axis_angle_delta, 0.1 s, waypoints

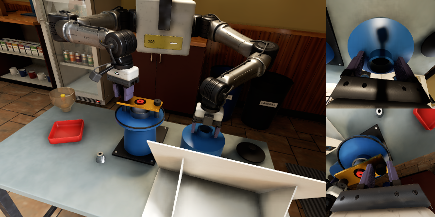R 579 -115 229, 0 0 -100, -47 -88 0, 32. L 585 193 100, 0 0 -100, 22 98 0, 76. Camera 1156 25 552, -84 0 -54, -4 100 6

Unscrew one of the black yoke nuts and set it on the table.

right position: 0.0 0.0 -0.1; rotation: 0.00 0.00 -1.00 39.8; gripper: 3.3
left rotation: 0.64 0.44 -0.64 0.3
